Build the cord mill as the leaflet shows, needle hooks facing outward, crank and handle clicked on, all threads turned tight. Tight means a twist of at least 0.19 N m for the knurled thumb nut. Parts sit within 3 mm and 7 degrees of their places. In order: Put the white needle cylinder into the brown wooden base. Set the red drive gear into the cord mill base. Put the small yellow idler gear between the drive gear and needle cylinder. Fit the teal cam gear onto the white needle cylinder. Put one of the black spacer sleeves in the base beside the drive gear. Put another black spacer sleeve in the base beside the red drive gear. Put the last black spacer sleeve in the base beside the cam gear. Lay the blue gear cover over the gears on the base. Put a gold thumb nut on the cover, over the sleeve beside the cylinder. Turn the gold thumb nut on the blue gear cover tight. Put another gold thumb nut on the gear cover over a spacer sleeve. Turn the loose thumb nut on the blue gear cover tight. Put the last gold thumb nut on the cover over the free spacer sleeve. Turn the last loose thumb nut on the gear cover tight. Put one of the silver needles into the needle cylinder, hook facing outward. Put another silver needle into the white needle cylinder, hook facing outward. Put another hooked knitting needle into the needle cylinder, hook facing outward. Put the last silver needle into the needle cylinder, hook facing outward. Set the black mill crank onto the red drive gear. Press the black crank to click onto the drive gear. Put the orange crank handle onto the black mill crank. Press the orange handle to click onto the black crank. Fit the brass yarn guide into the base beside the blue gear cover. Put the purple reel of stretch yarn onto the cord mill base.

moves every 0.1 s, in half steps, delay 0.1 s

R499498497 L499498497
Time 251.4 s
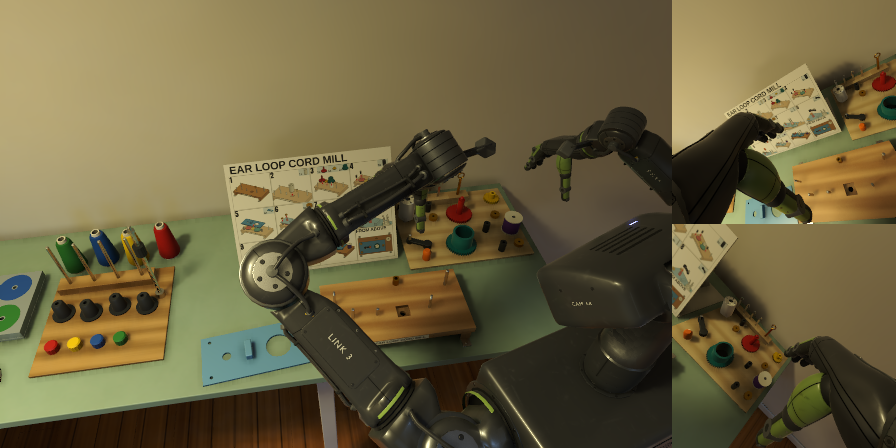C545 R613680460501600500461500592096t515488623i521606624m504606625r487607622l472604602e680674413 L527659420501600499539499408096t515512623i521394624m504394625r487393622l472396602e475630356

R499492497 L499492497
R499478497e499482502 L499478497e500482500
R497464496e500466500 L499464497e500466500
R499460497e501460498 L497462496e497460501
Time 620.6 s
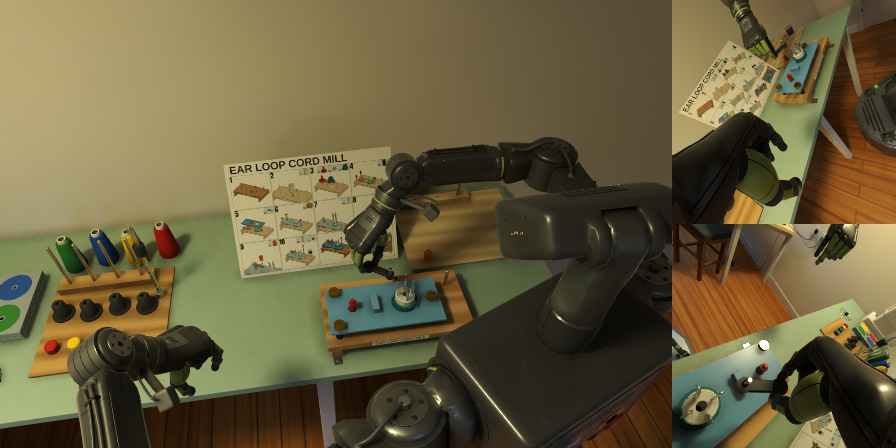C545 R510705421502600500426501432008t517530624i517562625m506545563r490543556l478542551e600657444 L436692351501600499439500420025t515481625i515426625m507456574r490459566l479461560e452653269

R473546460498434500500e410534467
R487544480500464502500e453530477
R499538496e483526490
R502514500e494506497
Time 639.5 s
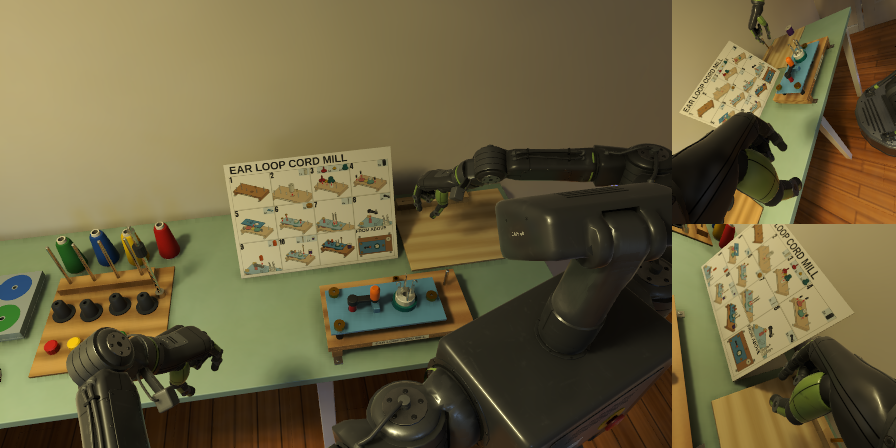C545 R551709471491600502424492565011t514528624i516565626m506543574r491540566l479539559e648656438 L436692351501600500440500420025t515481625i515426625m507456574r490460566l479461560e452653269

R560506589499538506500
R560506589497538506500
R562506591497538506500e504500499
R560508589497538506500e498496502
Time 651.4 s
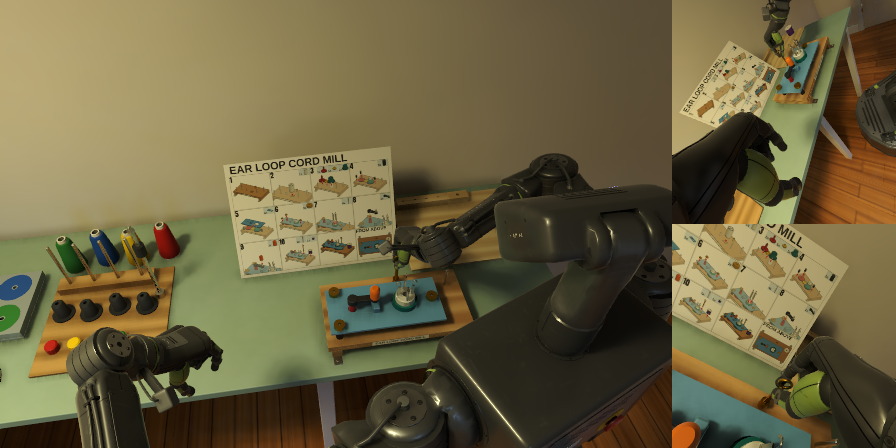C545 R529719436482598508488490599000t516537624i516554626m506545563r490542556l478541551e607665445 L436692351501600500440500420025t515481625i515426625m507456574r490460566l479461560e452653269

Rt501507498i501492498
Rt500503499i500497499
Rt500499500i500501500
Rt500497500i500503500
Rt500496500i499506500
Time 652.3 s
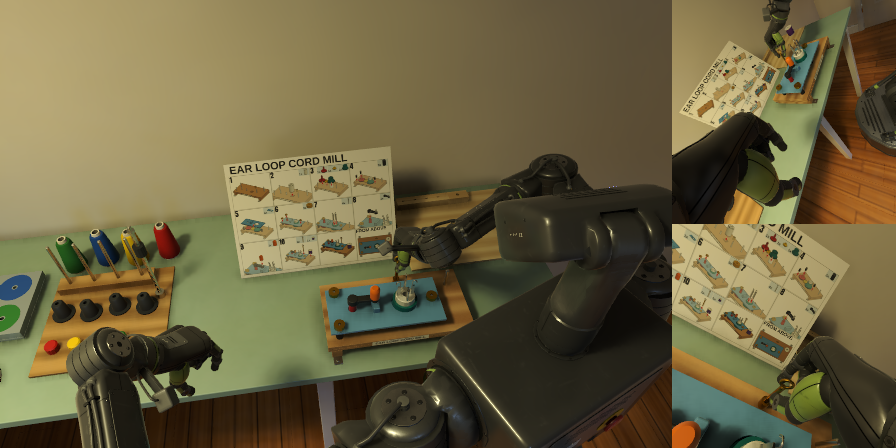C545 R529719436483598508488490599010t515529624i515563626m506544567r490542559l478540553e607666445 L436692351501600500440500420025t515481625i515426625m507456574r490460566l479461560e452653269

Ri500496500m500500505r500500503l500500502
hold
Rr500500502
Rr500500502l501500502
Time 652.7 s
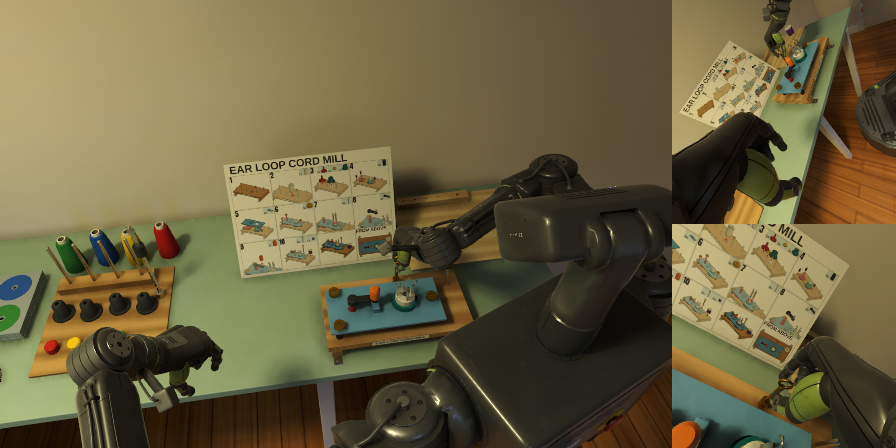C545 R529719436482598508488490599008t515530624i515564625m506543573r490542563l478540557e607666445 L436692351501600500439500420025t515481625i515426625m507456574r490460566l479461560e452653269

hold
Rr500499501
Rr500499501l500499501
hold
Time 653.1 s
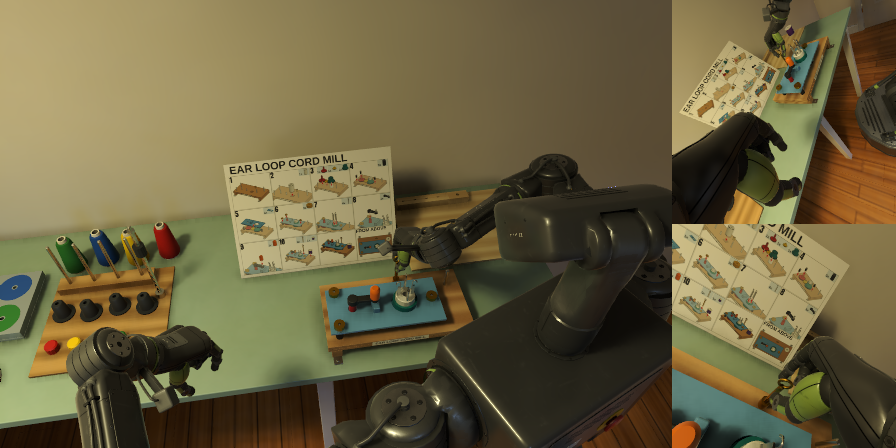C545 R529719436482598508488490599008t515531624i515563625m506543574r490542565l479540559e607666445 L436692351501600500440500420025t515481625i515426625m507456574r490460566l479461560e452653269

Rr500499501
hold
R504496501
R504482501e500482502
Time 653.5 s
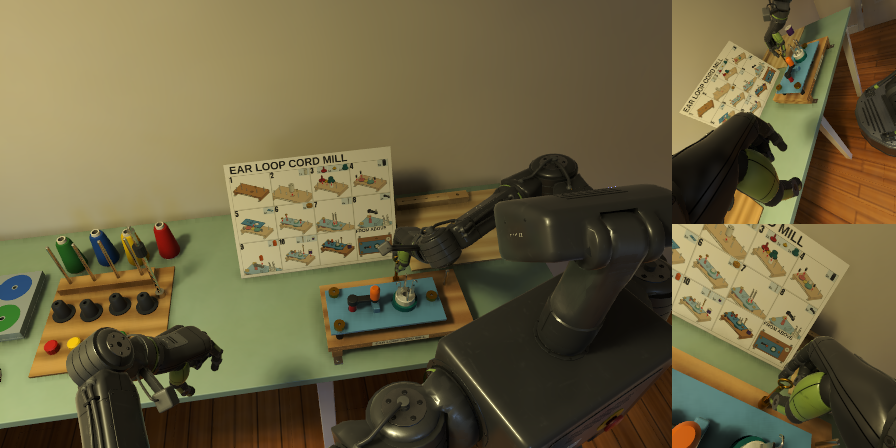C545 R529719436482598508488490599008t515531624i515563625m506543574r490540566l478539559e607666445 L436692351501600500440500420025t515481625i515426625m507456574r490460566l479461560e452653269

R502466500
R502456498
R506454501500498500500
R521462511500496498500
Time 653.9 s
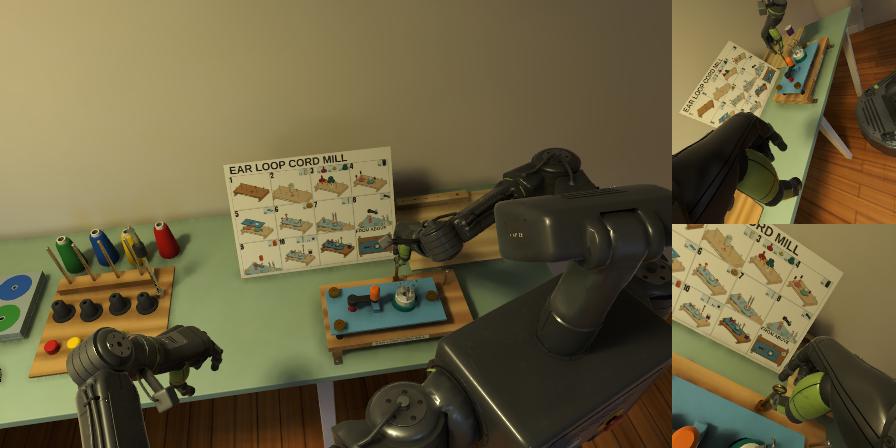C545 R529714436482598508488490599008t515531624i515563625m506543574r490540566l478539559e608662445 L436692351501600500439500420025t515481625i515426625m507456574r490460566l479461560e452653269

R539476522501492496500t500493500i500507500
R563494537501486496500t500481500i500518500
R582510550501480494500t500480500i500520500e620490491
R592518553501478494500e628492478
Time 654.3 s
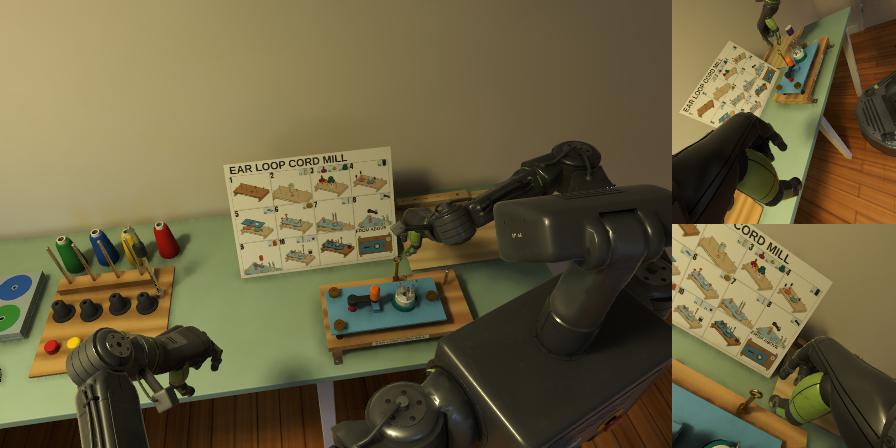C545 R537709441484598507482490598018t515524624i515570625m506544574r490540566l478539559e619658445 L435692351501600500440500420025t515481625i515426625m507456574r490460566l479461560e452653269

R592518553501480494500e626496467
R590520553499480494500e621504456
R589520555501478494500e610500449
R591520555501478494500
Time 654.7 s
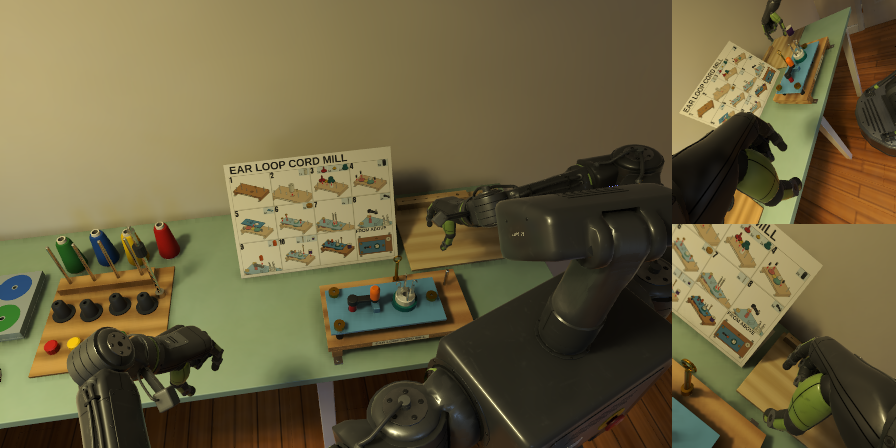C545 R556713453488599505466491594039t515510624i515584625m506544574r490540566l478539559e646658438 L436692351501600500439500420025t515481625i515426625m507456574r490460566l479461560e452652269

R592520553499480494500
R591518555499480494500
R589520555499480494500
R589520555501478494500
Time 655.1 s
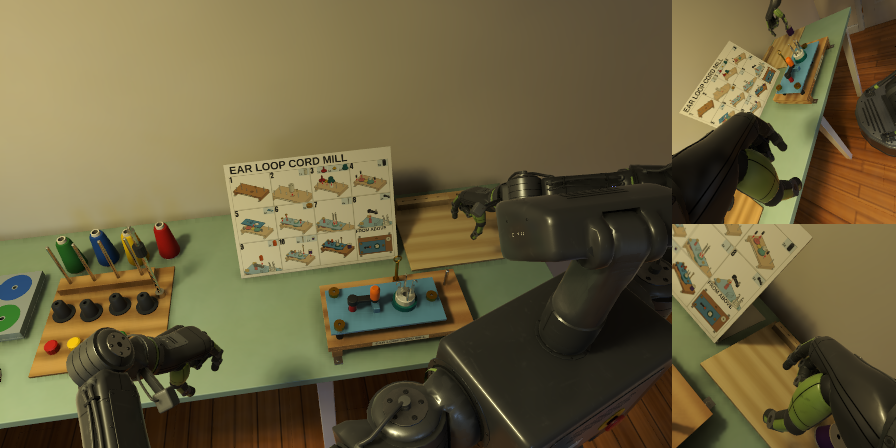C545 R576718464492600503452494587039t515509624i515584625m506544574r490540566l478539559e666658426 L436692351501600500440500420025t515481625i515426625m507456574r490460566l479461560e452653269

R589520555501478494500
R589520555499478494500
R590520553499478494500
R588522553499478496500
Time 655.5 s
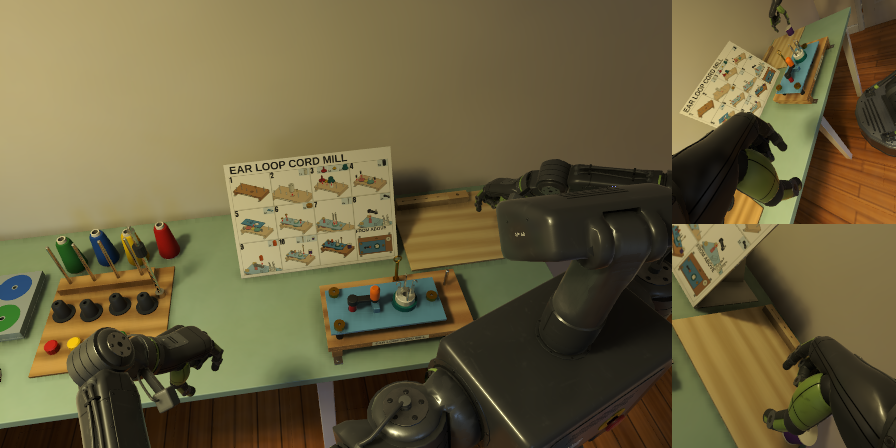C545 R595722476496600501438497578039t515509624i515584625m506544574r490540566l478539559e675658417 L436692351501600500440500420025t515481625i515426625m507456574r490460566l479461560e452653269

R584526550499480496500
R563530539499484496500
R541534526501490496500
R518522513500494498500
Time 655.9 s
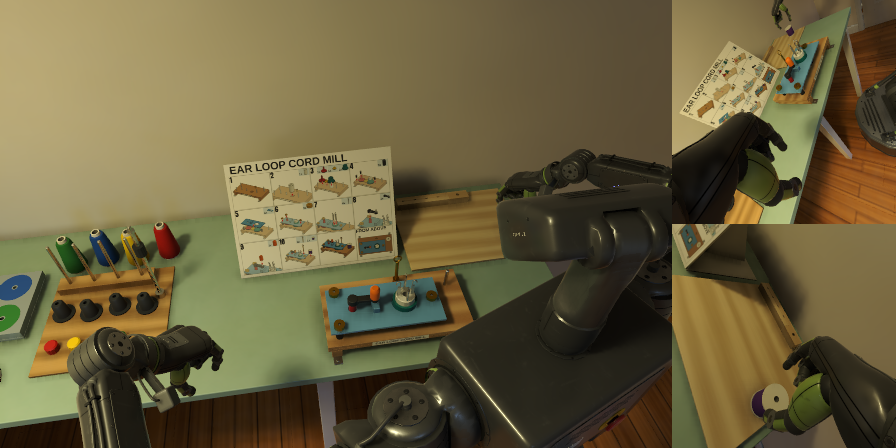C545 R612728487499600499428500569039t515509624i515584625m506544574r490540566l478539559e676658415 L436692351500600500440500420025t515481625i515426625m507456574r490460566l479461560e452653269

hold
hold
hold
hold
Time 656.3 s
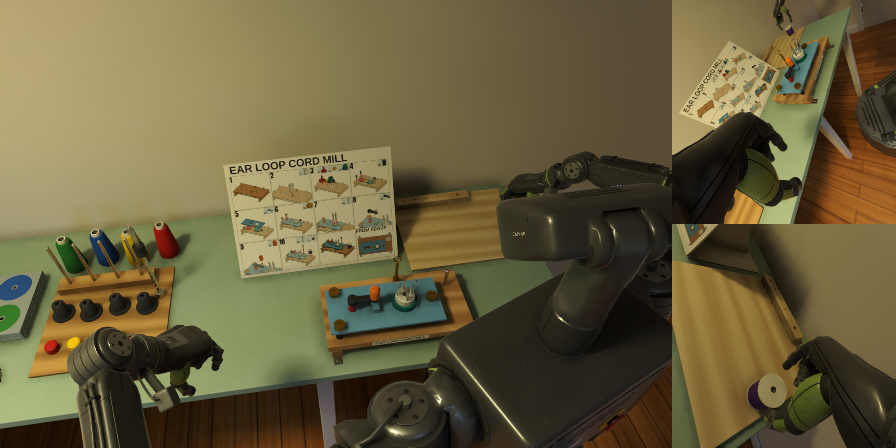C545 R615731488499600499426500567039t515509624i515584625m506544574r490540566l478539559e675659416 L436692351500600500440500420025t515481625i515426625m507456574r490460566l479461560e452653269

hold
R498500498
hold
hold
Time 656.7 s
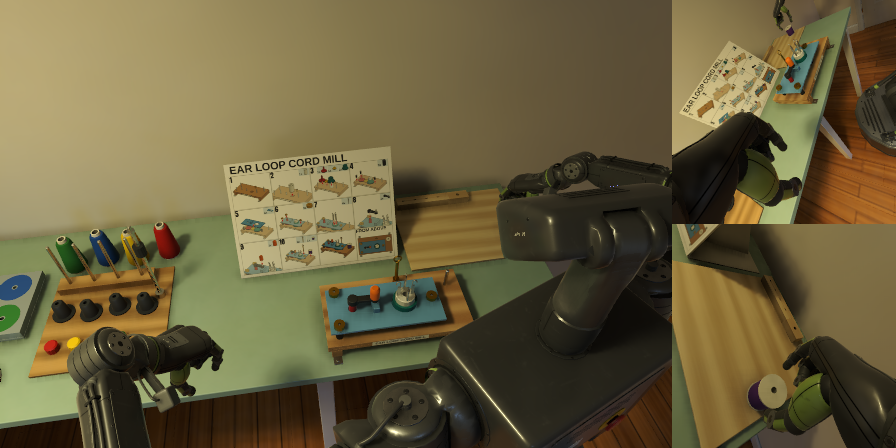C545 R614731488500600499426500567039t515509624i515584625m506544574r490540566l478539559e675659416 L436692351500600500440500420025t515481625i515426625m507456574r490460566l479461560e452653269

hold
R502516498
R502534498t500506500i500495500
R502538498
R502530500i500495500e495498509
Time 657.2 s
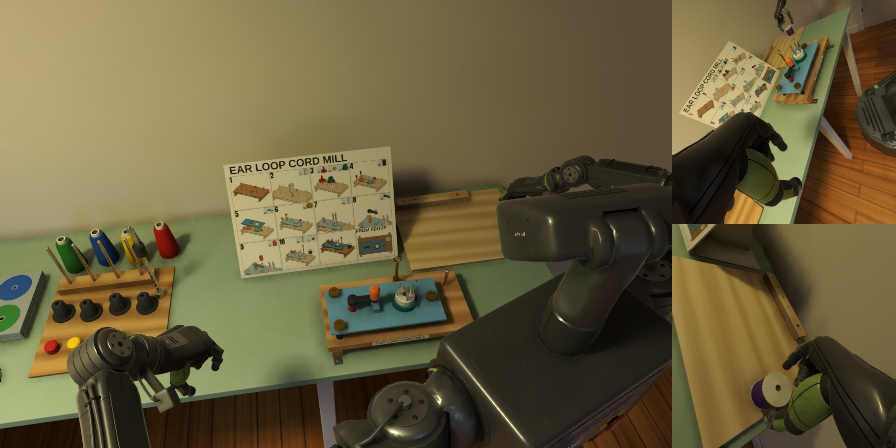C545 R615735488500600499426500567038t515510624i515583625m506544574r490540566l478539559e675660417 L436692351500600500440500420025t515481625i515426625m507456574r490460566l479461560e452653269

R502518500t500504500i500495500
R500502500502500500500t500503500i500495500
Rt500503500i500495500
Rt500500501i500499500
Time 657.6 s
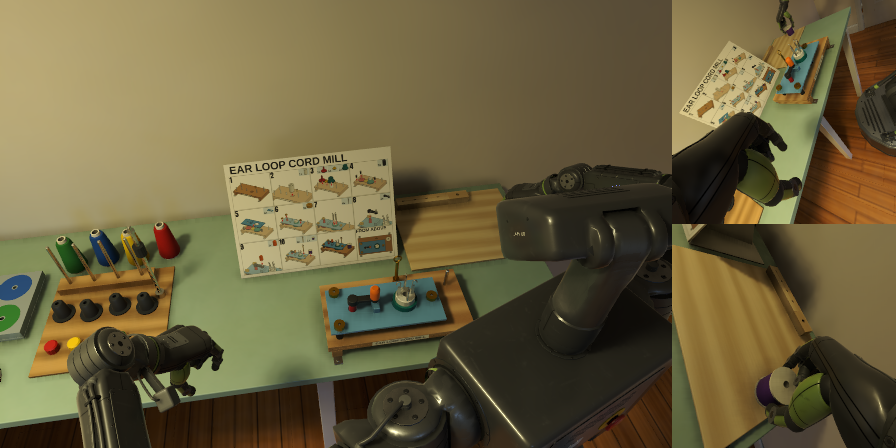C545 R615740488500600499426500567029t515516624i515577625m506544574r490540566l478539559e674660418 L436692351500600500440500420025t515481625i515426625m507456574r490460566l479461560e452653269

Rt500507499i500494499m500500499r500500499l501500499
Rt501514498i501488498m500500497r500500497l501500497
Rt501518497i501484497
Rt501516497i502484497m500500497r500500497
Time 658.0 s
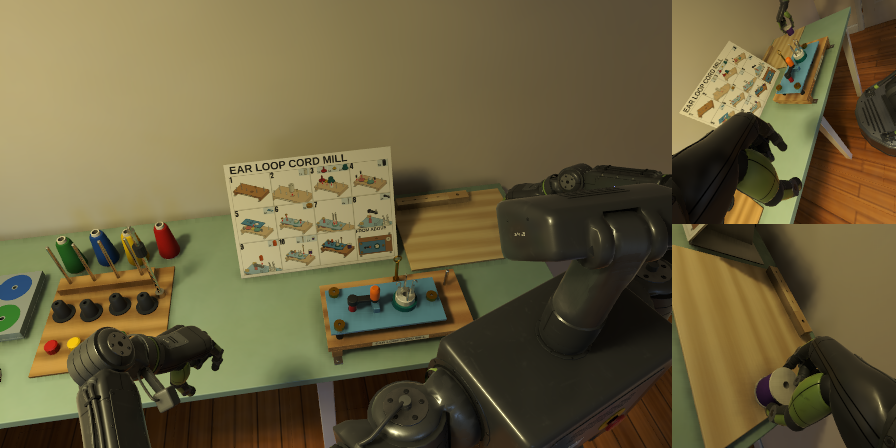C545 R615739488500600499426500567027t515518624i515576625m506544573r490540565l479539558e674660418 L436692351500600500440500420025t515481625i515426625m507456574r490460566l479461560e452653269

Rt501518497i502482497m500500497r500500497l501501497
Rm500500497
Rm500500497r500500497
Ri502482496m500500497r500500497l500500498
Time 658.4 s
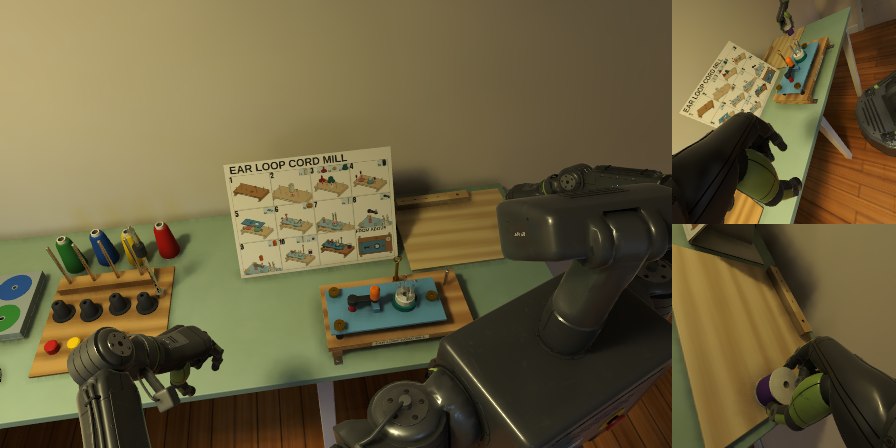C545 R615739488500600499426500567026t515518624i515575625m506544569r490540561l479540555e674660418 L436692351500600500440500420025t515481625i515426625m507456574r490460566l479461560e452653269

R498496498
R491480493500498500500m500500497r500501497l500500498
R480462481500496500500
R463454462500492500500
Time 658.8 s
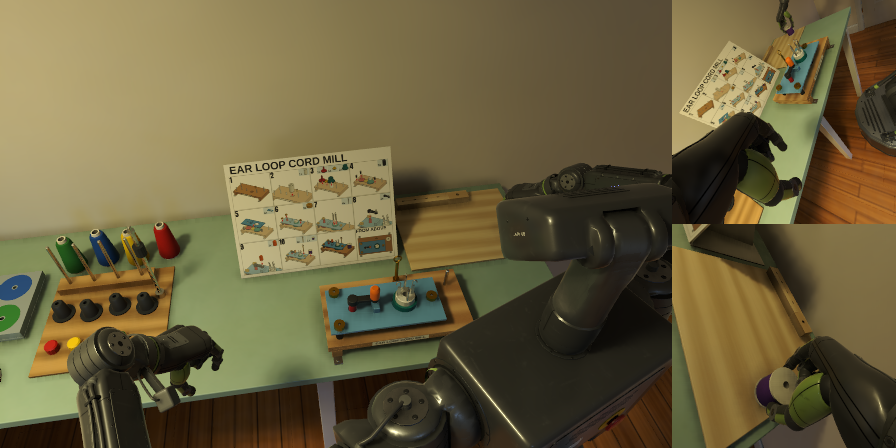C545 R614738487500600499426500567026t515518625i515575625m506544566r491540558l479540553e674659418 L436692351500600500440500420025t515481625i515426625m507456574r490460566l479461560e452653269

R445454444500490500500m500501498r499501499l500501499
R432458434500488500500
R431462432500488500500
R431466432498488500500r500502499l500501500
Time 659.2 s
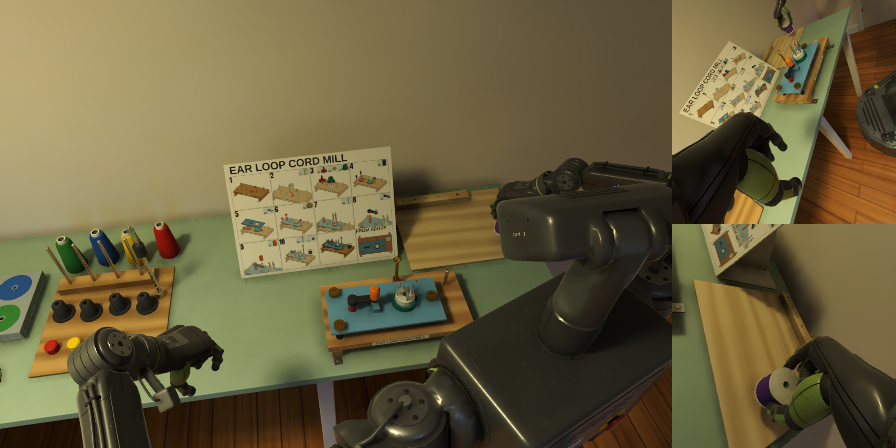C545 R603729477500600500421500562027t515518625i515575625m506545563r490541557l479541551e677658415 L436692351500600500440500420025t515481625i515426625m507456574r490460566l479461560e452653269

R431466434498488500500
R431466434500486500500
R431464432500486502500
R431464432500486502500
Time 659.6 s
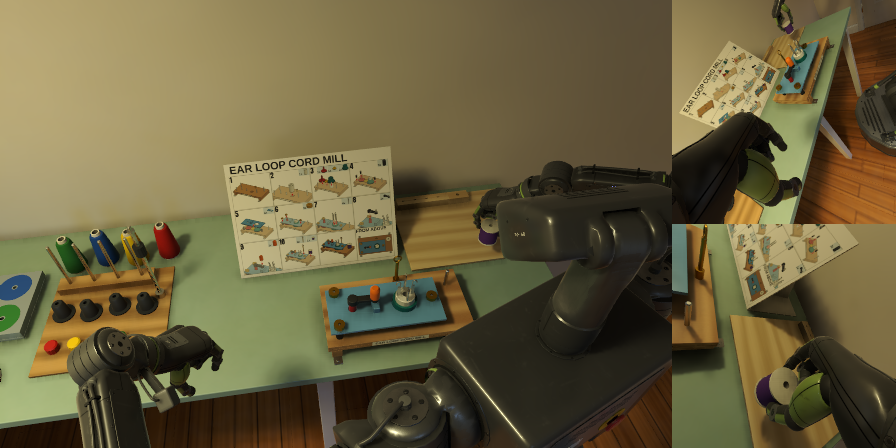C545 R588721462500600500416500554027t515518625i515575625m506545563r490543556l478541551e675658417 L436692351500600500440500420025t515481625i515426625m507456574r490460566l479461560e452653269

R433466432500488500500e472488530 Le500500502
R431466432498488500500e464486537
R431466434498488500500e460488541
R434472436500488500500e452488542
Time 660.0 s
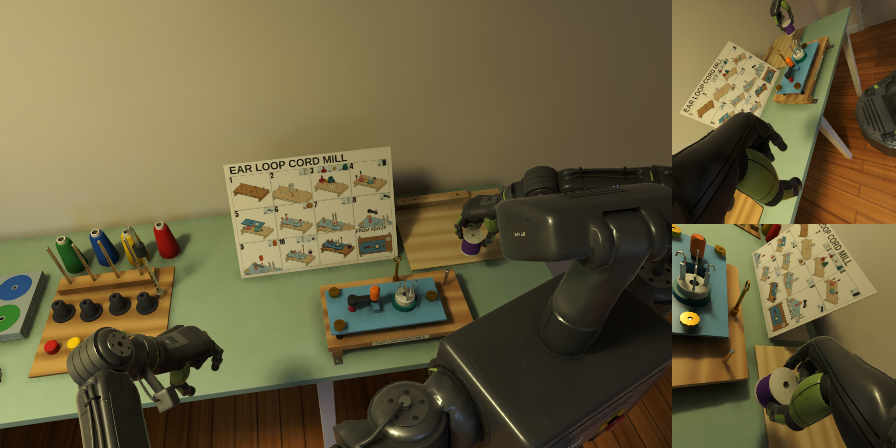C545 R573714447500600500411500546027t515518625i515574625m506545563r490543556l478541551e669656423 L436692351500600500439500420025t515481625i515426625m507456574r490460566l479461560e452653269

R442482441500488502500e452490538
R459502458498492502500e464496527
R477518477498496500500
R491514489500498500500
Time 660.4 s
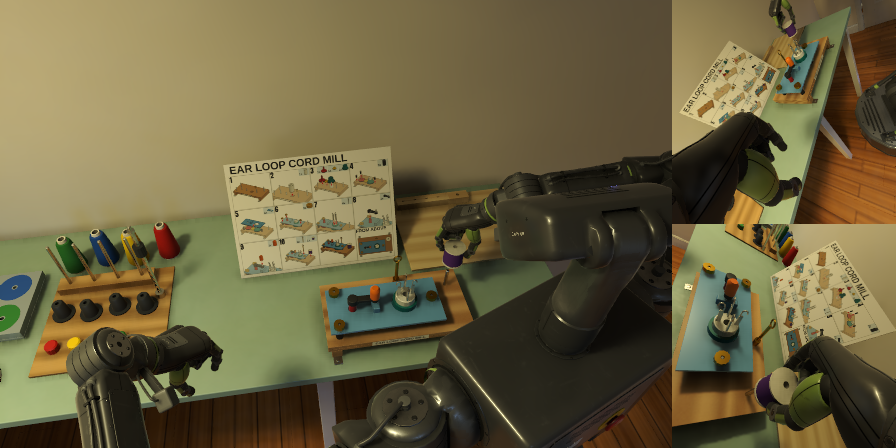C545 R561711435500600499408500539027t515518625i515574625m506545563r490543556l478541551e660654431 L436692351501600500440500420025t515481625i515426625m507456574r490460566l479461560e452653269

hold
R504500501
hold
hold
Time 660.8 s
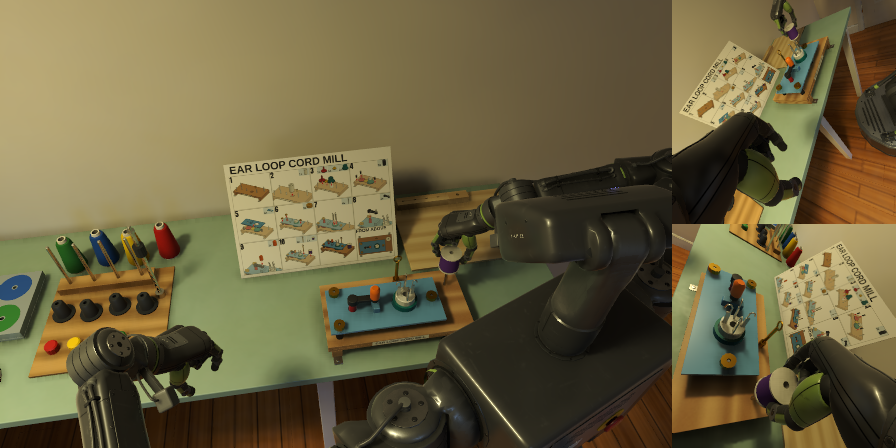C545 R559713434500600499407500538027t515518625i515574625m506545563r490543556l478541551e658654432 L436692351501600500439500420025t515481625i515426625m507456574r490460566l479461560e452654270

hold
hold
R504498503
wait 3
R500506498
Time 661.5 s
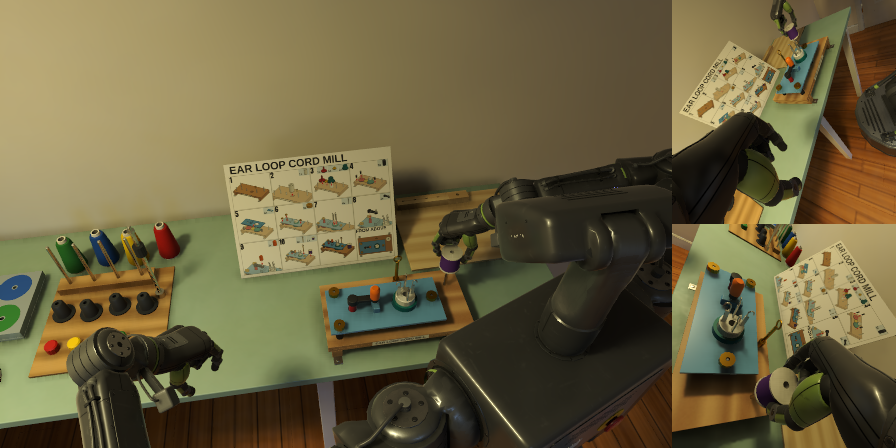C545 R560713434500600499407500538027t515518625i515574625m506545563r490543556l478541551e658654432 L436692351501600500440500420025t515481625i515426625m507456574r490460566l479461560e452654270

R500512500
R500514500
R500512500
R502510500
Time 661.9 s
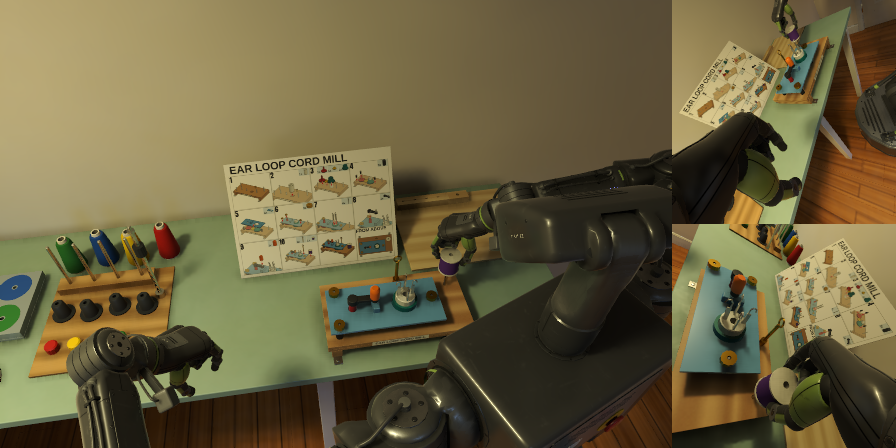C545 R559715434500600499407500538027t515518625i515574625m506545563r490543556l478541551e658655432 L436692351501600500440500420025t515481625i515426625m507456574r490460566l479461560e452654270

R502510500
R502518500
R502526500
R502528500
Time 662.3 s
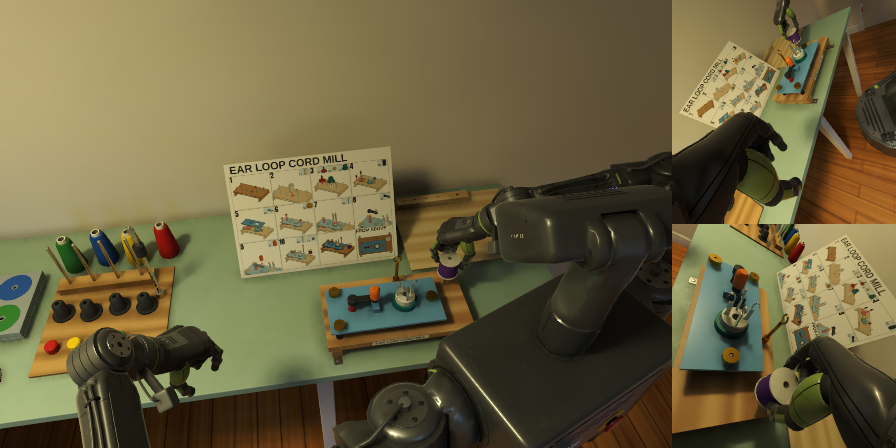C545 R559719434500600499407500538027t515518625i515574625m506545563r490543556l478541551e657657432 L436692351501600500440500420025t515481625i515426625m507456574r490460566l479461560e452654270

R502530500
R502530500
R502530500
R502530498
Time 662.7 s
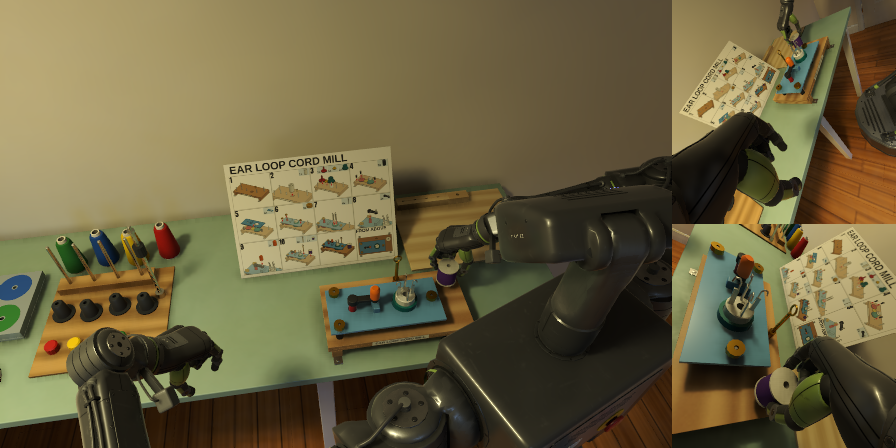C545 R559726434500600499407500538027t515518625i515574625m506545563r490543556l478541551e657660433 L436692351501600500440500420025t515481625i515426625m507456574r490460566l479461560e452654269

R502526500
R502514500
R502504500
hold
